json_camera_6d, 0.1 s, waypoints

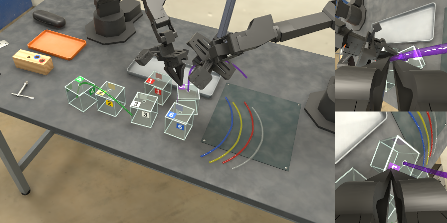R 38 -93 1093, 30 89 34, 45 18 -87, 0. L 84 -138 997, -39 13 91, 74 64 23, 5. Camera 826, 3 -68 -73
{"right": {"position": [0.038, -0.093, 1.093], "rotation": [0.842, -0.410, 0.351, 0.452, 0.179, -0.874], "gripper": 0.000}, "left": {"position": [0.084, -0.138, 0.997], "rotation": [0.551, -0.762, 0.340, 0.738, 0.636, 0.227], "gripper": 0.005}}

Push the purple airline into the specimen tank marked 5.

{"right": {"position": [0.038, -0.094, 1.093], "rotation": [0.845, -0.406, 0.347, 0.447, 0.184, -0.875], "gripper": 0.000}, "left": {"position": [0.084, -0.133, 1.003], "rotation": [0.552, -0.765, 0.332, 0.740, 0.633, 0.227], "gripper": 0.002}}
